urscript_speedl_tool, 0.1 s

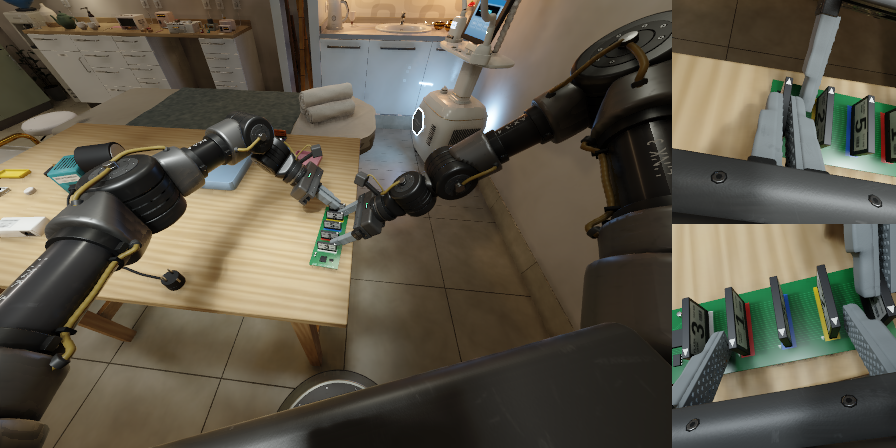R 9 453 382, -73 67 14, 19 0 98, 92. L -3 438 456, 75 65 -14, -18 0 -98, 5. Base. Camera 1334, 0 76 65, 100 0 0

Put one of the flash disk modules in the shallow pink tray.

speedl(in_tool([0.000, 0.000, 0.000, 0.00, 0.00, 0.00]), a=5) # right
rq_move(43) # right
speedl(in_tool([0.024, 0.002, -0.033, 0.00, 0.00, 0.00]), a=5) # left
rq_move(255) # left
set_base([0.000, 0.000, 0.00])
